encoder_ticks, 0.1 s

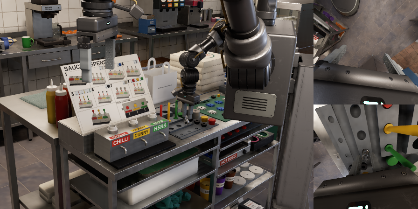R joints 87 67 -124 109 -55 -13 -113, 376 -472 50, 0 0 -100, 87 -48 0, 27. L joints -6 142 9 103 -74 50 117, 387 501 523, 0 0 -100, 0 100 0, 110. Torso joints 921. Base. Camera 23 1252 746, 27 -90 -34, -95 -30 3
3034,2816,633,3288,1428,1903,760,27,1985,3664,2149,3216,1201,2617,3379,110,921,0,0,2048

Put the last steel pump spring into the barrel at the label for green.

3033,2816,633,3287,1428,1903,760,19,1985,3664,2149,3216,1201,2617,3379,110,921,0,0,2048
